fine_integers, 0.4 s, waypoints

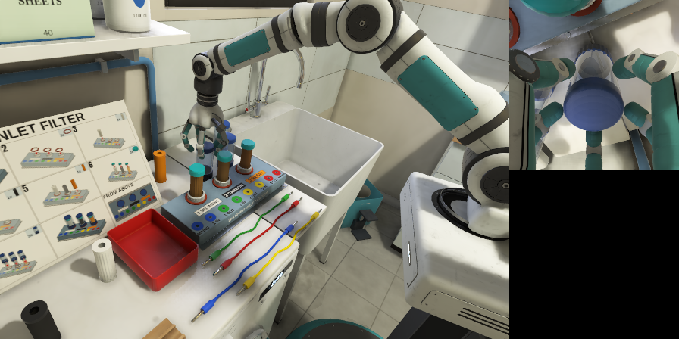R 720 -130 111, 0 0 -100, 100 -4 0, 65, tips 0 -41 147, 39 -13 147, 24 33 147, -24 33 147, -39 -13 147. Base. Camera 350 576 599, 23 -79 -57, -92 -36 14
72036,-12983,11089,-22654,-21716,43,6542,0,-4094,14683,3898,-1261,14683,2375,3288,14660,-2416,3267,14686,-3906,-1277,14663,0,0,0

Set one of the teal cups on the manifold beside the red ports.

70706,-13530,15481,-22034,-22355,-8,5301,0,-3373,14533,3031,-954,14483,1868,2579,14459,-1850,2549,14486,-3089,-969,14463,-4,-4,0
